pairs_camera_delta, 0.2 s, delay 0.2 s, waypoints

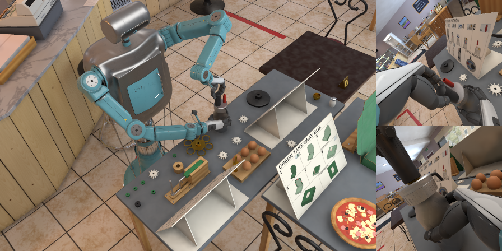R 177 -46 1935, 35 -43 83, 93 21 -29, 71, tips 15 4 125, 21 89 125, 4 91 125. L 149 -157 1803, 7 68 73, -69 56 -45, 27, tips 15 -24 124, 21 -66 125, 4 -65 125. Base. Camera 1486, -7 -68 -73

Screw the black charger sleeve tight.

R: position x=-1 y=+0 z=+0 grip=-14 thumb thumb_x=+2 thumb_y=+34 thumb_z=-3 index index_x=-1 index_y=-22 index_z=-1 middle middle_x=+1 middle_y=-12 middle_z=-1 | L: position x=+0 y=+1 z=+0 rotation rx=+3.3 ry=+29.2 rz=+31.7 grip=-17 thumb thumb_x=+0 thumb_y=-15 thumb_z=-3 index index_x=-1 index_y=+10 index_z=-2 middle middle_x=+1 middle_y=+3 middle_z=-2 | base forward=+0 left=+0 turn_left=+0.0
